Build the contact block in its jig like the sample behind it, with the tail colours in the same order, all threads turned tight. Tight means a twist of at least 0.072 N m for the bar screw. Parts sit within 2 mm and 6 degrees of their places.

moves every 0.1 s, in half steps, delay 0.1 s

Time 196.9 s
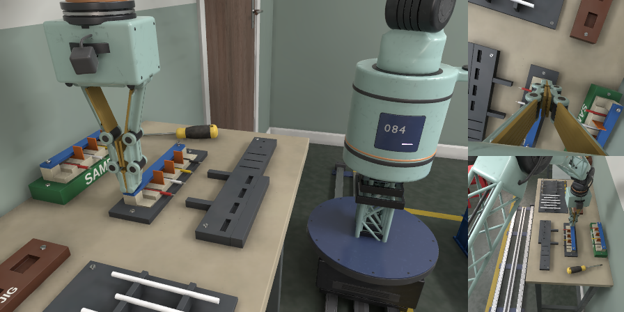C527 R458567367500600500402500521000e533413427

R501514502500540500500
R501514502501518502500
R501514502502506499500
hold
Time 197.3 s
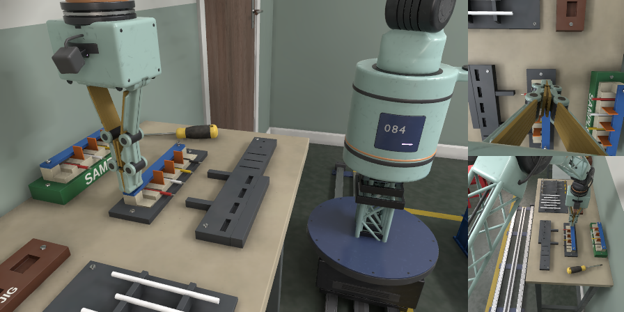C527 R458567367499600500410499543000e533413427

hold
hold
hold
R500502500500500500500
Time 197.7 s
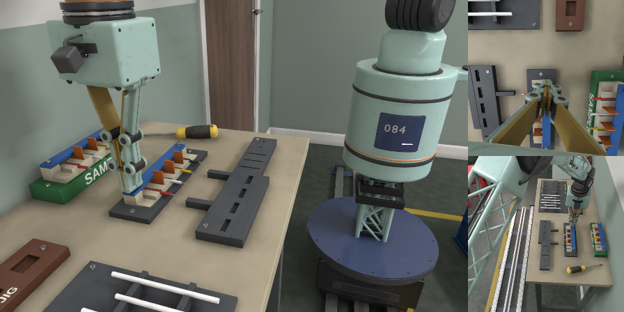C527 R458567367500600500410500544000e533413427

hold
hold
R500502500
hold
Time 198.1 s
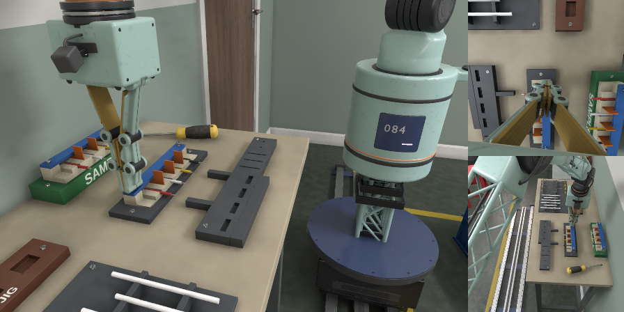C527 R458567367500600499410500544000e533413427

R500500500
hold
hold
hold
R500500500500500500514
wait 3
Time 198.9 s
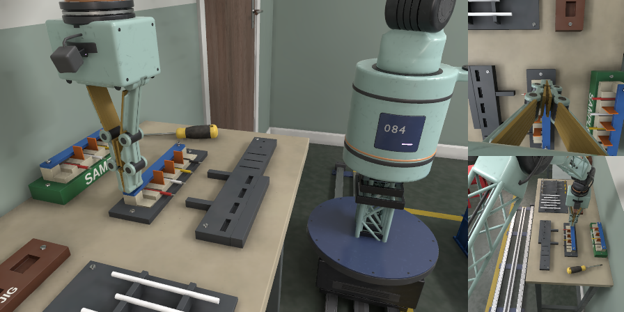C527 R458566367500600499410500544006e533413427

hold
R501494502
R501488502
R501482502
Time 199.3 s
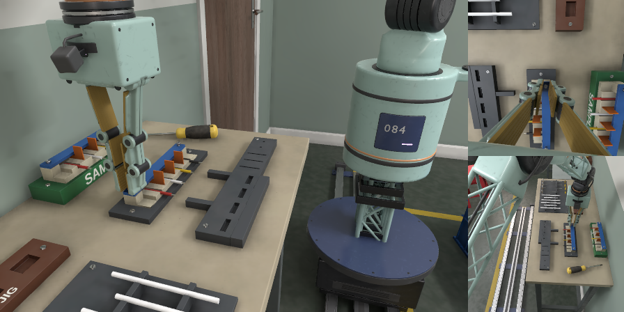C527 R458566367500600500410500544014e533413427

R500482500
hold
hold
hold
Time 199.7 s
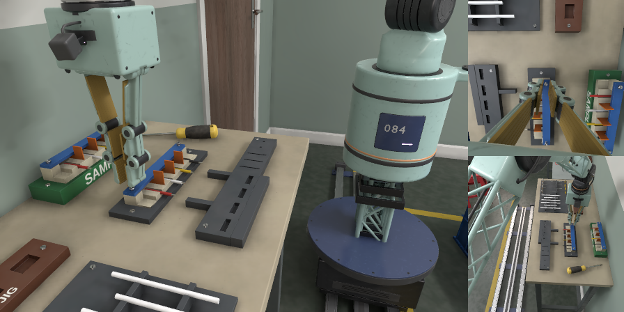C527 R458563367500600499410500544014e534411428

hold
R500500500502494499500
R500502500502484499500
R500504500500458500500
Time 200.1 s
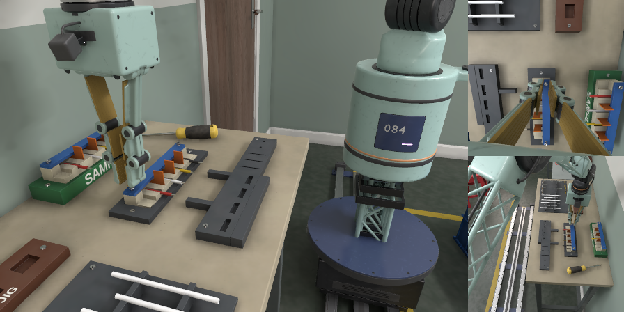C527 R458563367500600500409500542014e534411428

R500506500500432500500
R500508500500420500500
R502510499500418500500
R500510500500418500500
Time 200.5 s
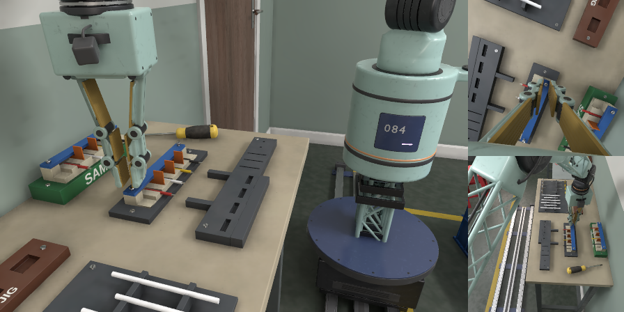C527 R458564367500600500400500501014e533412428

R500508500500418500500
R500510500500418500500
R500508500498424501500
R499510498498452501500
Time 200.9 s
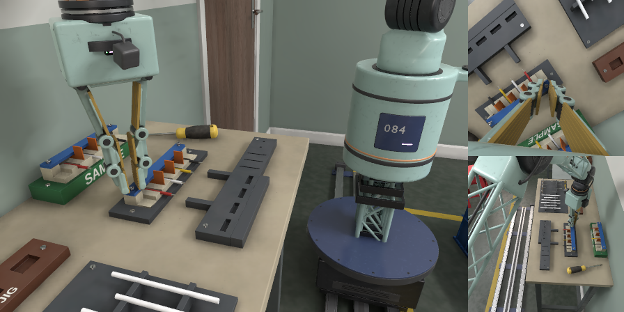C527 R458566367500600500417500444014e533413427

R500510500500482500500
R500510500
hold
hold
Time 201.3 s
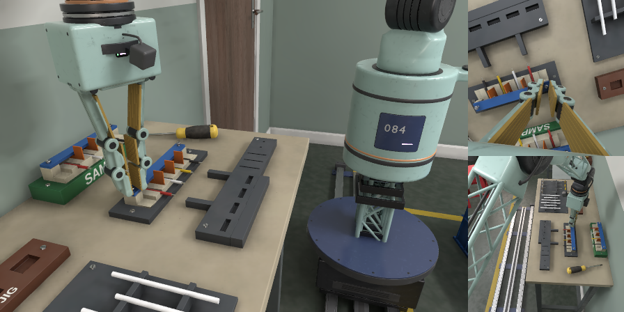C527 R458567367500600500432500427014e533414427

R500510500500502500493
R500510500500502500493
R500510500500502500493
R500510500500502500492
hold
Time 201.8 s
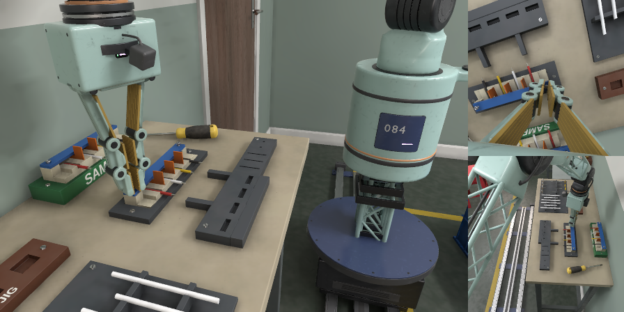C527 R458567367500600500432500427008e533414427

hold
hold
hold
R500508500500504500500
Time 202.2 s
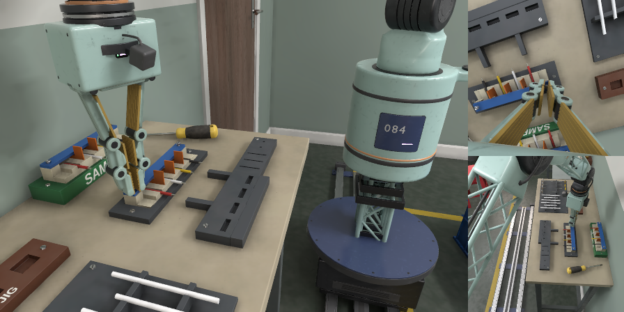C527 R458567367500600500432500427007e533414427

R500508500500510500500
R500508500500524500500
R500508500500540500500
R500508500500552500500
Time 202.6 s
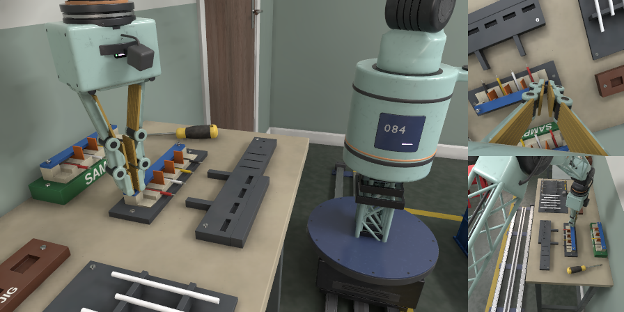C527 R458567367500600500426500432007e533414427

R500508500500556500500
R500508500500556500500
R500508500500556500500
R500508500500556500500
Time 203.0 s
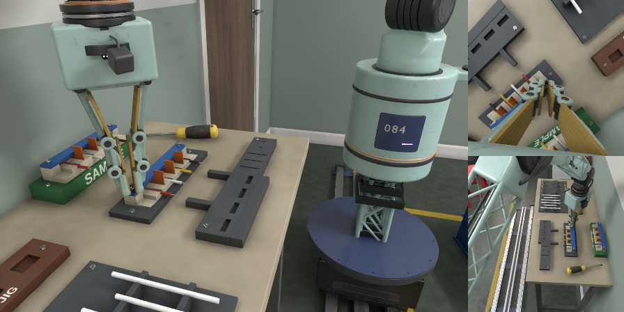C527 R458567367500600500407500464007e533414427

R500508500500556500500
R500508500500558500500
R500508500500558500500
R500508500500544500500
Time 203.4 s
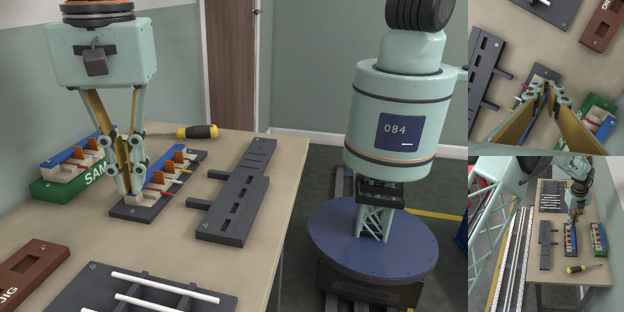C527 R458567367500600500400500503007e533414427

R500508500500522500500
R500508500500508500500
hold
hold
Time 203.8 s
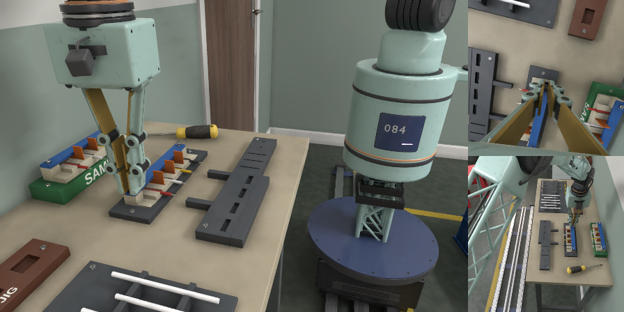C527 R458567367500600500402500522008e533414427

hold
hold
hold
R500500500500500500500
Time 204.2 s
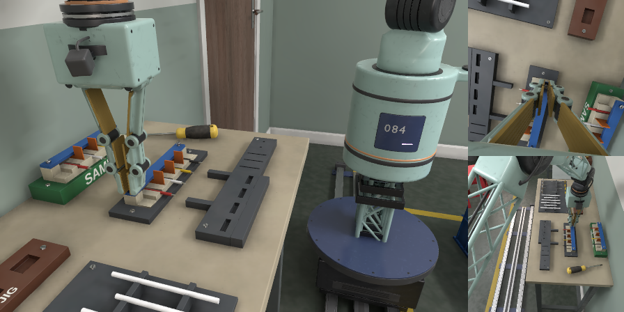C527 R458567367500600500403500522008e533414427

hold
hold
hold
R500500500500500500510
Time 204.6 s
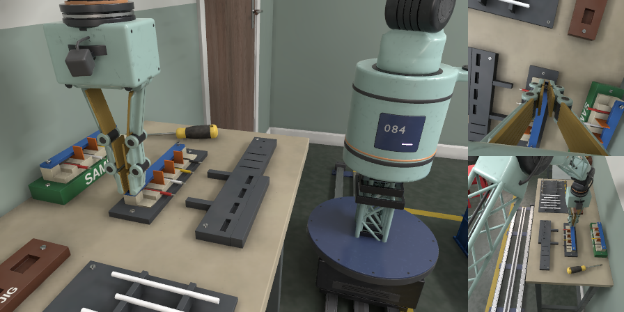C527 R458567367500600500402500522008e533414427

R500500500500500500506
hold
hold
hold
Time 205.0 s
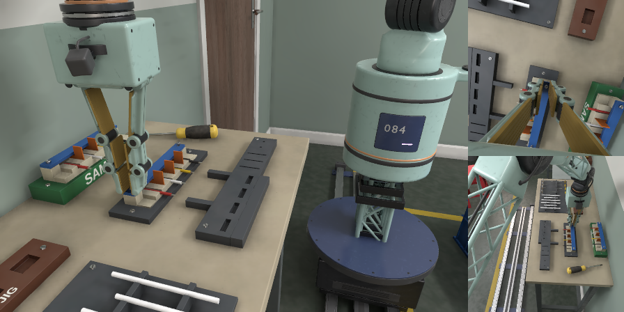C527 R458567367500600500402500522014e533414427

R500494500500502500500
R500488500
R501480502
R500480500
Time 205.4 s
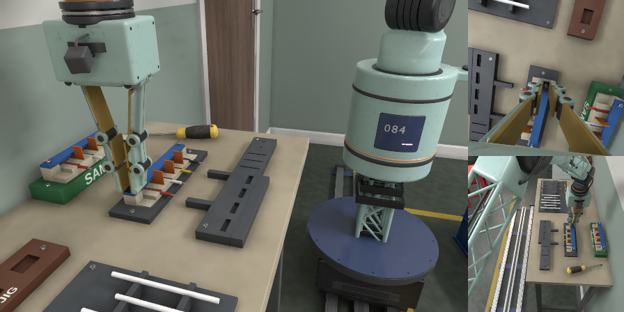C527 R458566367500600500403500523014e533413427

R500486500
hold
hold
hold
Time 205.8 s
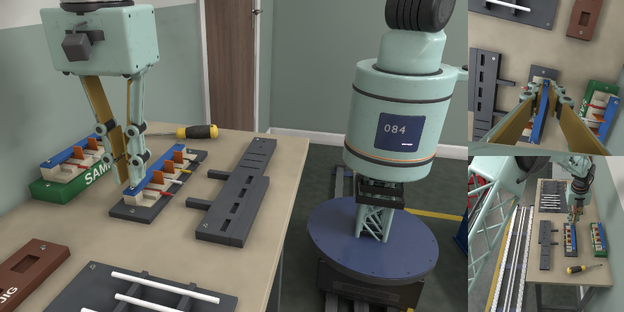C527 R458563367500600500403500523014e534411428

hold
hold
hold
hold
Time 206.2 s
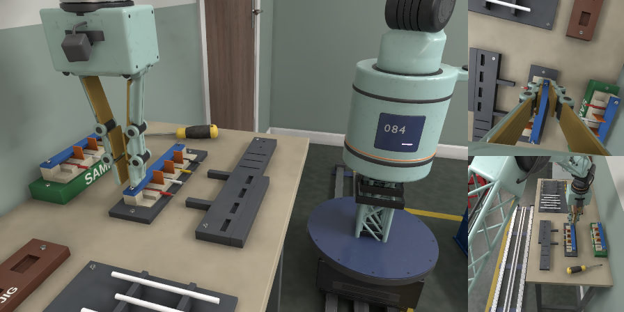C527 R458563367500600500403500523014e534411428

hold
hold
hold
hold
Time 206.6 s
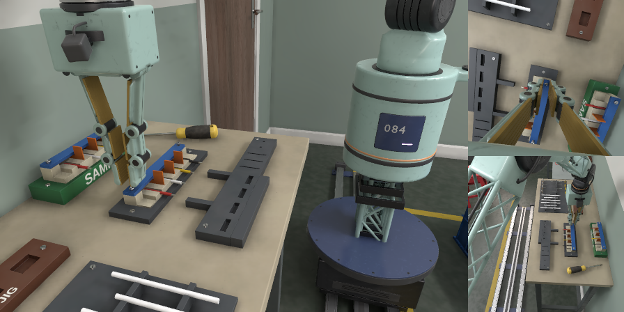C527 R458563367500600500403500523014e534411428

hold
R501498504500488500500
R502496509500472500500
R505492514500452500500
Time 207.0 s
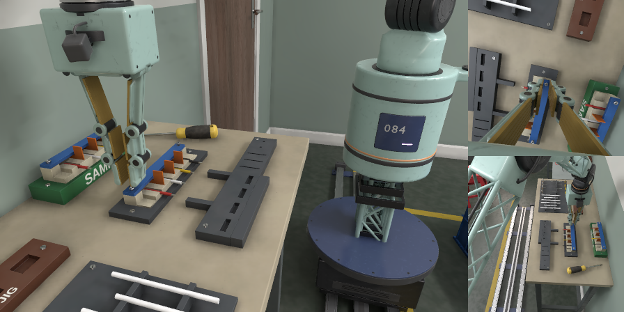C527 R458563367500600500402500520014e534411428

R506492518500436500500
R506490521500428500500
R506490521500424500500
R507494520500424500500
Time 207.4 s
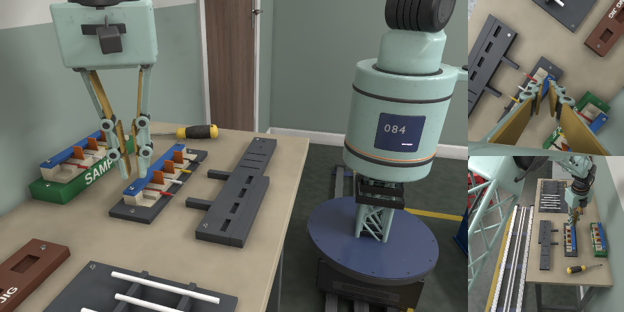C527 R459561371499600500403499477014e535408430

R506496521502424499500
R506496521502424499500
R507496522502424499500
R507496522500424500500
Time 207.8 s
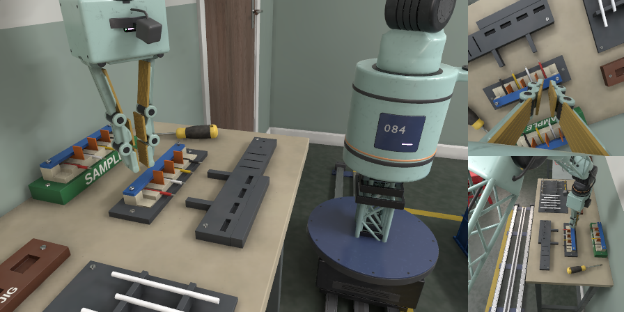C527 R461560375500600500430500429014e536405433

R506498521500424500500
R509500521502424499500
R507500520502422499500
R506500521502422499500
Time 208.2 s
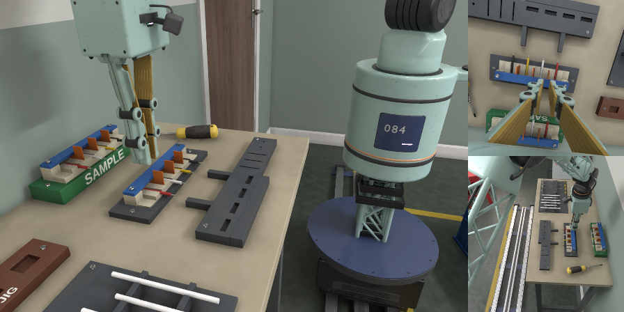C527 R462560380500600500479499402014e537403436

R507500522500424500500
R507500522500424500500
R506500521500424500500
R506502521502424499500
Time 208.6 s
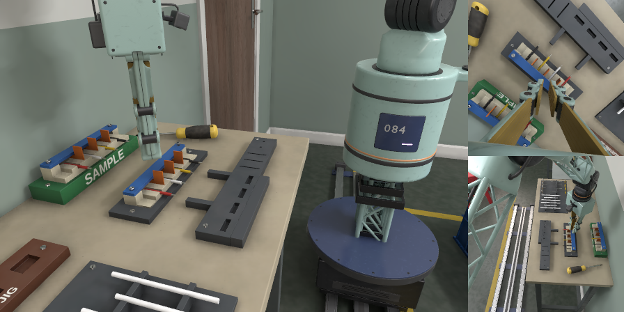C527 R464560384500600499535499406014e538401438

R507500522502424499500
R507498522500424500500
R509500521500424500500
R507500520501424502500
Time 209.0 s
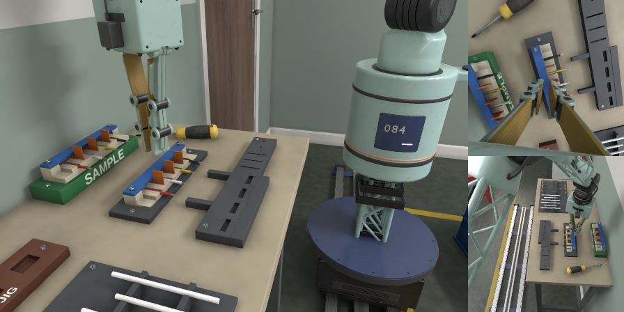C527 R465560389500600499580499440014e538399441

R506500521503424500500
R507500522502422499500
R506500521502424499500
R507500520500424500500
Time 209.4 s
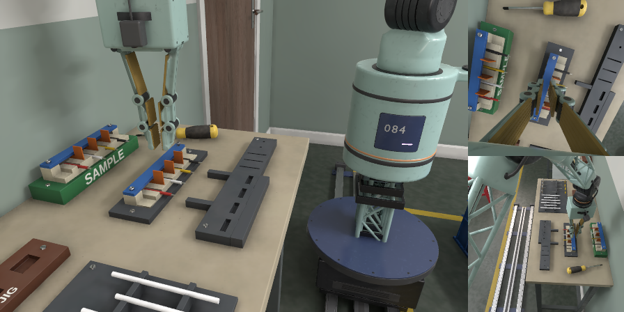C527 R466560393500600500600500492014e539397443

R507500520500424500500
R507500522500424500500
R507498522500424500500
R507500522502424499500
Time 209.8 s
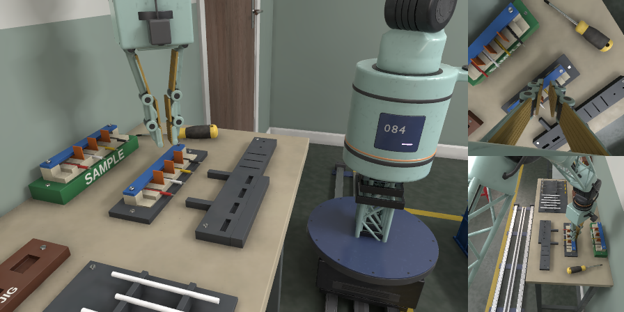C527 R468560398500600500588500547014e540395446

R506504521502422499500
R506504521500424500500
R506504521500424500500
R509506521500424500500
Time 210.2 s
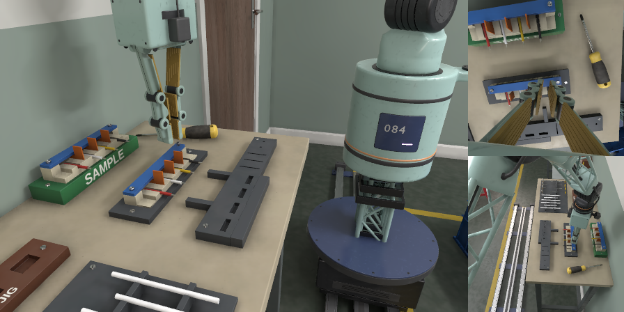C527 R469560402500600500550500587014e540393448

R507508520503424500500
R506508521501426502500
R506508518500432500500
R505508516502448499500
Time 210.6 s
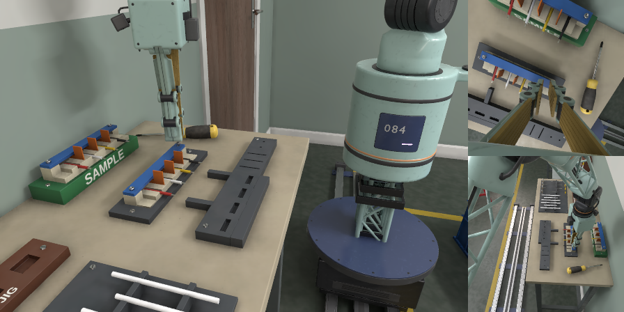C527 R471562406500600500496500600014e541392450

R504504509502466499500
R501502504500484500500
hold
hold
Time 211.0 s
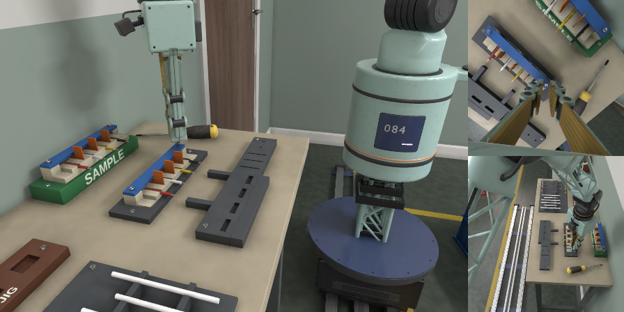C527 R471563409500600500468500595014e540392451

hold
R500508500
R501514502
R501518502
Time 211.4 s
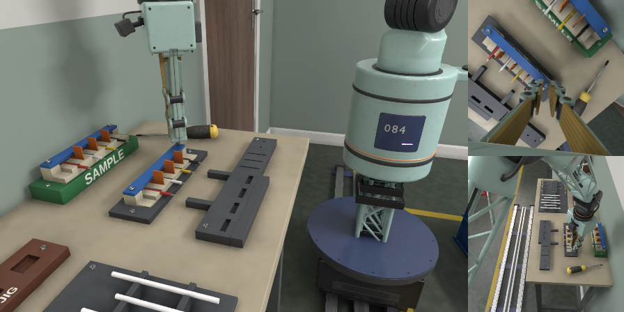C527 R471564409500600500469500595014e540392451

R501516502
hold
R500504500
hold
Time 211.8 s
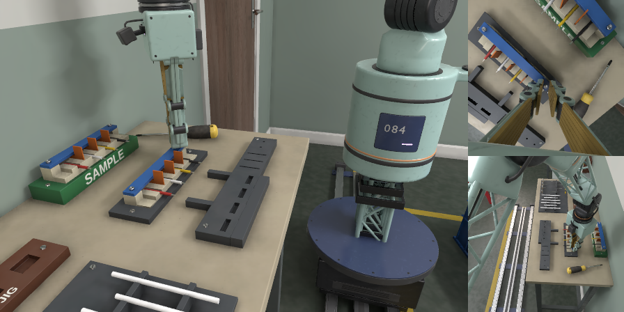C527 R471567409500600500469500595014e539394450

hold
R500500500500504500494
R500500500500516500500
R500500500500542500500
R500500500500568500500
